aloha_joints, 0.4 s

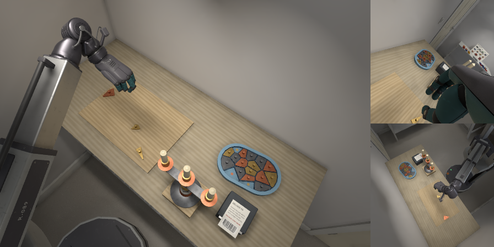R joints -32 107 220 -39 -111 89, 669 258 342, 1 0 -100, 34 -94 0, 20, tips 15 30 122, 24 65 123, 6 65 123, -8 32 79, -18 32 71. Torso joints 695. Base. Camera 480 -259 971, 33 36 -87, 74 -68 1
[-0.559, 1.872, 0.220, -0.679, -1.930, 1.558, 0.22, 0.015, 0.030, 0.122, 0.024, 0.065, 0.123, 0.006, 0.065, 0.123, -0.008, 0.032, 0.079, -0.018, 0.032, 0.071, 0.695, 0.000, 0.000, 0.000]

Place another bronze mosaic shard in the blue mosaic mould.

[-0.559, 1.872, 0.220, -0.679, -1.930, 1.558, 0.22, 0.015, 0.030, 0.122, 0.024, 0.065, 0.123, 0.006, 0.065, 0.123, -0.008, 0.032, 0.078, -0.017, 0.033, 0.071, 0.695, -0.006, 0.019, 0.000]
